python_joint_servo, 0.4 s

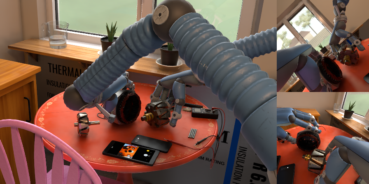R joints 110 0 50 69 -65 -25 57, 799 180 40, -17 38 -91, 97 23 -8, 72, tips 26 8 198, 27 142 200, 10 70 119, -18 65 105. L joints 117 7 -27 80 -66 77 35, 864 340 86, 51 -37 -78, -47 64 -61, 127, tips 26 -3 198, 37 -162 200, 7 -150 199, -22 -151 194. Torso joints 91. Camera -305 768 671, 84 -37 -39, -38 -92 5
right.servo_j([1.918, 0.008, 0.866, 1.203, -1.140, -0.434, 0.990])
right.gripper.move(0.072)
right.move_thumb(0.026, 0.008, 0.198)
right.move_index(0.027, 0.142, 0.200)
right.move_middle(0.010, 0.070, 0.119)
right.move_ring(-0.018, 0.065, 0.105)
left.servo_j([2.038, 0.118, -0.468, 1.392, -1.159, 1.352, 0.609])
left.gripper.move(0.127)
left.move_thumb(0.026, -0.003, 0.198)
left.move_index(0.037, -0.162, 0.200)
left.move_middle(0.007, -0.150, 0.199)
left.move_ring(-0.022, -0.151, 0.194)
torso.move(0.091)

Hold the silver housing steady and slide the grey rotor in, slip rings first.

right.servo_j([1.909, 0.000, 0.866, 1.201, -1.146, -0.428, 0.999])
right.move_thumb(0.027, 0.008, 0.198)
right.move_index(0.027, 0.141, 0.200)
right.move_ring(-0.018, 0.065, 0.107)
left.servo_j([2.038, 0.116, -0.469, 1.390, -1.159, 1.349, 0.613])
left.gripper.move(0.113)
left.move_thumb(0.027, -0.007, 0.198)
left.move_index(0.037, -0.160, 0.201)
left.move_middle(0.007, -0.149, 0.199)
left.move_ring(-0.022, -0.152, 0.193)
